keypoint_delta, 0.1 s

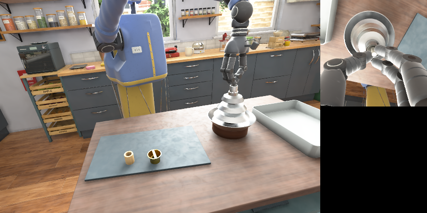R 304 233 727, -5 100 -8, -89 -8 -44, 0, tips 0 -13 176, 15 11 179, -15 7 177. Base. Camera 1275, -3 42 91, 100 8 0

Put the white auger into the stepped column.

R500502500t500504499i500495498m500500500 B500500500
